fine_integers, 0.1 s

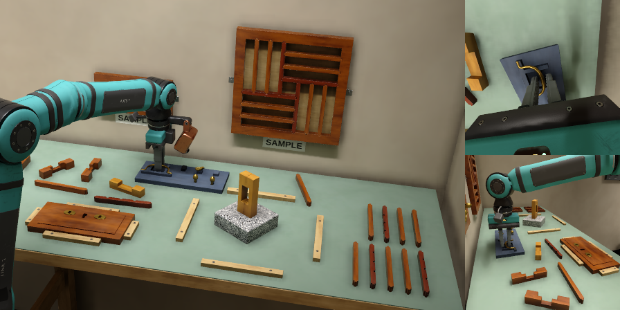R 604 -434 894, 1 0 -100, 94 -34 1, 16. Camera -1019 -355 1777, 87 -16 -46, -16 -99 5
60401,-43351,89442,25697,17948,36,1591

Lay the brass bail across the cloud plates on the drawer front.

60414,-43329,89472,25712,17957,31,0
